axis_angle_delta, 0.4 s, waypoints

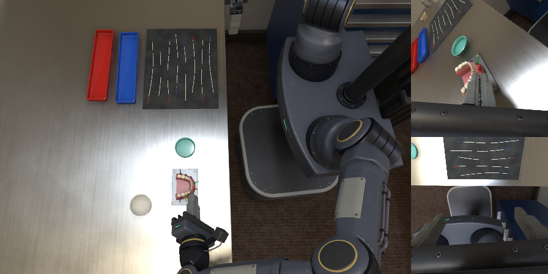R 355 -130 292, 0 0 -100, 0 -100 0, 110. L 487 269 38, -4 -85 -53, -60 44 -67, 2. Camera 461 345 860, -3 -29 -96, -99 10 0

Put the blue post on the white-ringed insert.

right position: 0.0 0.0 0.0; rotation: 0.76 -0.65 0.04 0.1
left position: 0.1 -0.2 0.1; rotation: 0.34 -0.62 -0.71 18.5; gripper: 0.0
